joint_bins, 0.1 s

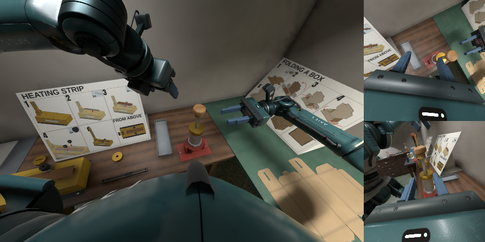R joints 51 51 -59 87 -28 75 -92, 432 -124 208, -27 96 -8, 96 27 0, 44. L joints 114 44 -86 132 -96 82 72, 398 92 324, 54 -19 -82, -33 -94 0, 66. Torso joints 427. Base. Head 6 48. Camera 108 8 523, 67 7 -74, 10 -99 0

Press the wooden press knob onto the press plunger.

128 128 128 128 128 128 128 101 128 128 128 128 128 128 128 153 128 128 128 128 128 128
